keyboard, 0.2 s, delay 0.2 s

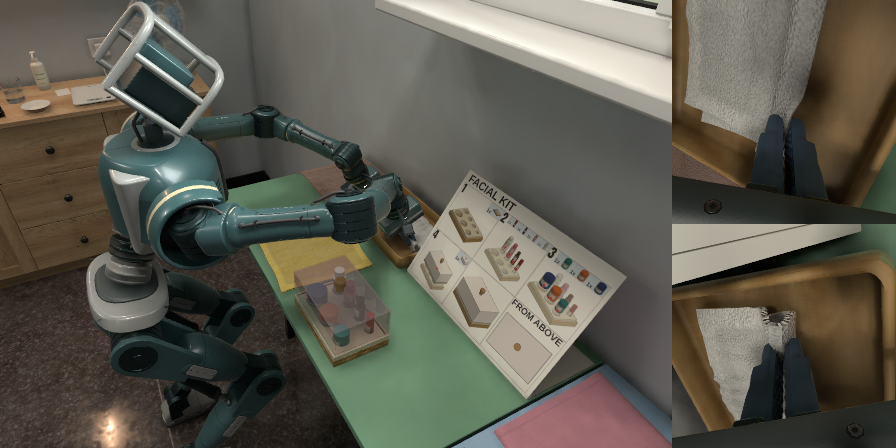R 204 782 1010, 38 90 20, -81 43 -41, 4. L 115 786 1171, 39 90 20, -80 44 -41, 4. Base. Camera 823, 0 59 81, 100 -1 0

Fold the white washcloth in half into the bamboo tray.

R> a3 f3 s2 x4 L> a3 f3 s1 x4
